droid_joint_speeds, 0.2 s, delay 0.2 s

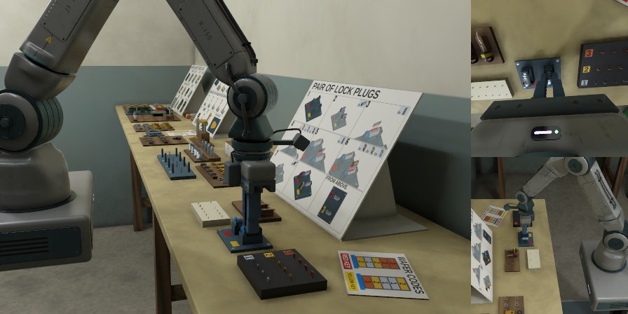R joints 19 28 -12 118 10 35 -39, 443 -211 40, 0 1 -100, 1 -100 -1, 11. Torso joints 503. Camera 205 -948 331, 27 94 -22, 96 -27 0

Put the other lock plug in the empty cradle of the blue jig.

[-0.01, -0.02, -0.01, 0.00, -0.01, 0.03, 0.01, 0.76, 0.001]
